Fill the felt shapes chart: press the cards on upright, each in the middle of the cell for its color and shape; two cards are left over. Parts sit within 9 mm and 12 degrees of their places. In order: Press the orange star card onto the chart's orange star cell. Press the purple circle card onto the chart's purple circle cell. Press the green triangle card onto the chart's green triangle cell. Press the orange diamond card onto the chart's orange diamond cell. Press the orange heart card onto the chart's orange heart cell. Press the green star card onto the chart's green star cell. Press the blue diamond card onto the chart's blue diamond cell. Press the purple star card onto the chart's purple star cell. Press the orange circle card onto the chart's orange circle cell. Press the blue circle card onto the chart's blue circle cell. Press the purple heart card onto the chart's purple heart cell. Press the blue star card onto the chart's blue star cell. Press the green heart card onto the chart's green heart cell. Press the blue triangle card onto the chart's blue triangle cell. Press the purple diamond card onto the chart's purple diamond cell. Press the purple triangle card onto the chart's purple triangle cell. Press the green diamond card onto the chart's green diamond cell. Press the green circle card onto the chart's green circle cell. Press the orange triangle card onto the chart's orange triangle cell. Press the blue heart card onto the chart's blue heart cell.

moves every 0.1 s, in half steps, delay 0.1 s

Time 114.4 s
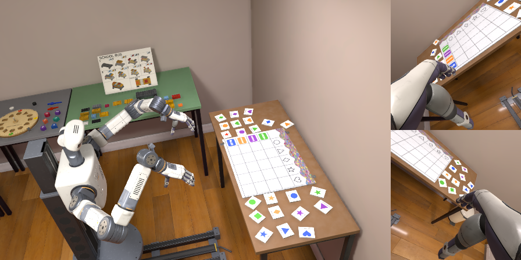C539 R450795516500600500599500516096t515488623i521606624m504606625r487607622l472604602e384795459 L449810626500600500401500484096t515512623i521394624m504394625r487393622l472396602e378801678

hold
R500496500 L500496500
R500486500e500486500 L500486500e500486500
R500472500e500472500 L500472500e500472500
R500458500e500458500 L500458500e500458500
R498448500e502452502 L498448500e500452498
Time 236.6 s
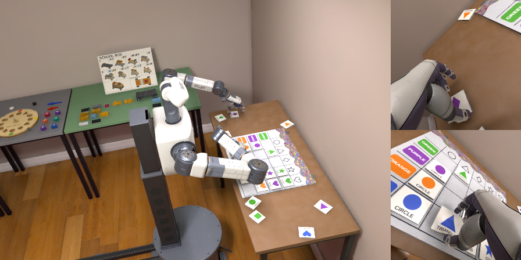C539 R524860620500600500599500516033t515513624i515578626m506543571r490540563l479539557e539814543 L530858726499600499400499494050t516497625i515409626m506457574r490460566l479461560e428786734

R500526502 L491536531
R500516498
L500506502
hold
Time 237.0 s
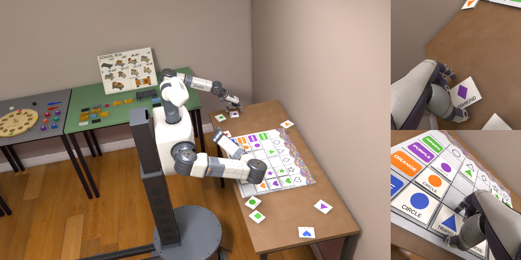C539 R523865621500600500599500516034t515512625i515579626m506543571r490540563l479539557e538816544 L528864734500600500400500495050t516497625i515409626m506457574r490460566l479461560e427786734

hold
L500500498
L500502498t499496500i500505500
Rt500501500i500499500 L500512498t499490500i500511500
Rt500499500i500501500 L500522498
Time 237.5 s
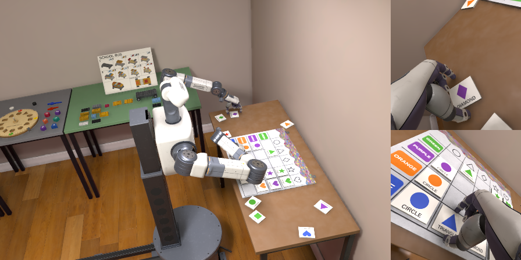C539 R523865621500600500599500516034t516512625i515579626m506543571r490540563l479539557e538816544 L528864733500600501400500495048t515497625i515410626m506457574r490460566l479461560e427786734

R500498500t500497500i500503500 L500520498t500499500i500501500r500500499l500500499
R500496500t500496500i500504500 Lt500500499i500501500r499500500l499500500
R496488499i500503500 Lt500499500
R490482500499500504500t499500500i500503500m500500502r500500501l500500501 Lt500497500
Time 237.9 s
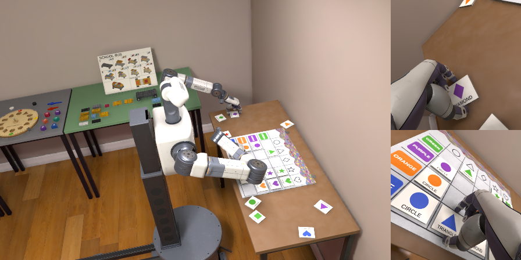C539 R523865621500600500599500516039t516509625i515582626m506543571r490540563l479539557e538816544 L528867733500600501400500495038t515490625i515418626m506457574r490460566l479461559e428786734

R472482498499500512500i500501500r500500502l500500502e502490509 Lt500499500i500503500m500500499r500500499l501500499
R453490498498500520500m500500502e507478514
R458498497498500518500t500501500m500500502e507474514 Lt500499500i500503500m500500498r500499498l501499498
R472506498497500512500r500500501e506478512
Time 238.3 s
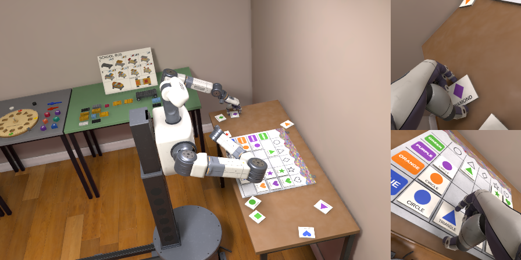C539 R518862620493600500599507516040t515509625i515584626m506543573r490540565l478539559e539814545 L528867733500600501400500495036t515489625i515419626m506457573r490460565l479461559e428787734

R486524499e505486507 L500504502t500498500
R494534499e501496504 Li500503500m500500499r500500499
R498514500i501500500e502496500
R498492498e502494498 L502504500498500502500
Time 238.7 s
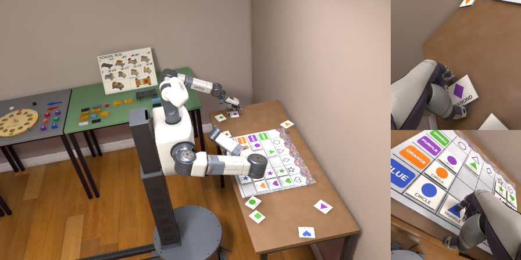C539 R515863620490600500598510516039t515509625i514584625m506543574r490540566l478539559e540810547 L528867733500600501400500495035t515488625i515419626m506457572r490459564l479460558e428787734

R500488498 L504502501t500498500i500503500
Ri501499500
R500496500
R500498502500500502500
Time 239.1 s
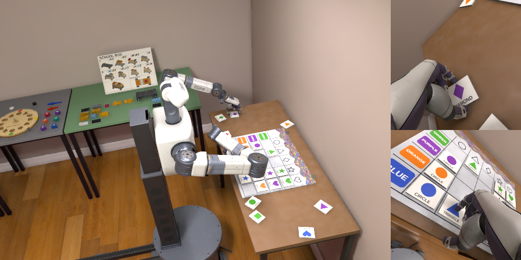C539 R514861620489599498598512516039t515509625i515584625m506543574r490540566l478539559e541809547 L528867733500600500400500495035t515489625i515421626m506457571r490459563l479460557e428787734

hold
hold
R510490492500498500500t500493500i499507500
R523478481500494498500 L500500500
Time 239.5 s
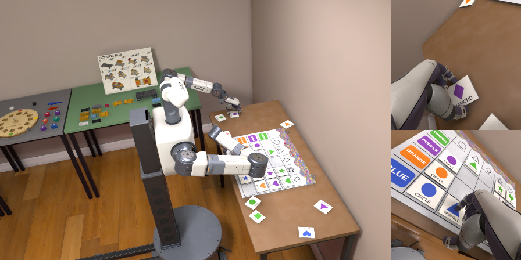C539 R514861620488599498598512516039t515509625i516584625m506543574r490540566l478539559e541809547 L528867733500600500400500495035t515489625i515421626m506457571r490460563l479460557e428787734

R541476464500492498500 L500494500
R554480451500490498500i500502500 L500488498t501496500
R567488441500490498500 L505472485
R572494434500490498500e494468390 L510460465
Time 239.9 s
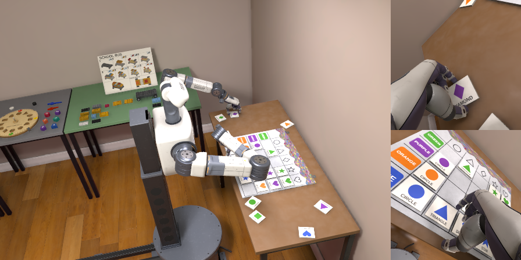C539 R521857614489599498597511520049t515503625i515591625m506543574r490540566l478539559e542804537 L528866733500600500400500495035t515488625i515421626m506457571r490460563l479460557e428787734

R575498431500490498500e486468388 L516458440500498500500
R577500429500490498500e478472388 L520466418
R577500431501490496500e472476395 L525480399500496500500
R577500431501490496500 L529490390
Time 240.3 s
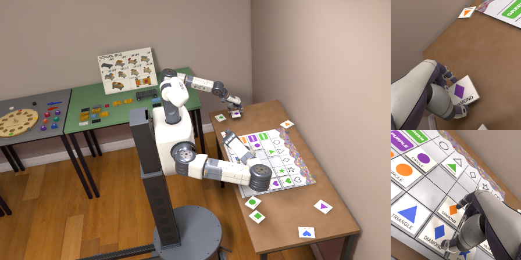C539 R535856601490599497596510527050t515502625i515591625m506543574r490540566l478539559e540799515 L531859723500600500400500494035t515488625i515421626m506457571r490460563l479460557e428786734

R577500431500490498500 L530498386t499498500
R577500431500490498500 L530500386500498500500
R577500431500490498500 L530500384e578524501
R575500431500490498500 L530500384500496500500e592524494
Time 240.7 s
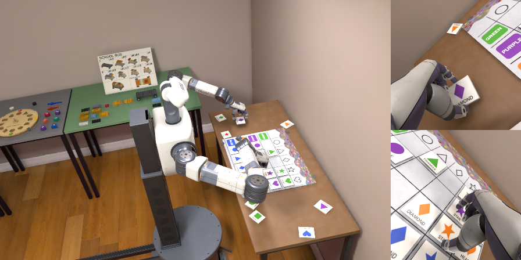C539 R551856588492600497594508534050t515502625i515591625m506543574r490540566l478539559e533795497 L536857701500600500400500492035t515488625i515421626m506457571r490460563l479460557e439791735

R575500431503490497500 L530500384
R577500431503490497500 L530500384
R577500429501490496500 L530500384500498500500
R577500431500490498500 L530500386
